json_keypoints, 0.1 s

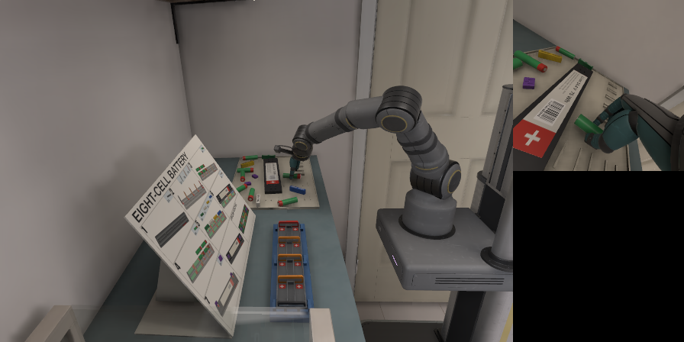R 446 -237 883, 24 -4 -97, -16 -99 0, 6, tips 13 25 104, 13 50 105, 5 37 60. Base. Camera 461 853 1389, 9 -91 -41, -100 -8 -6
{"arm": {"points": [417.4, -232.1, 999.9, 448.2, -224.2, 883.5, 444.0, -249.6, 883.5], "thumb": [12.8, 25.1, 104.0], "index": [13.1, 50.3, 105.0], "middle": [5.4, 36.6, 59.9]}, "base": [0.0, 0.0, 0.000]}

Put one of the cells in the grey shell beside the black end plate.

{"arm": {"points": [417.5, -232.0, 1022.6, 447.8, -227.0, 906.1, 444.6, -246.7, 906.2], "thumb": [13.8, 38.7, 100.0], "index": [15.0, 38.0, 100.9], "middle": [5.4, 36.6, 57.6]}}
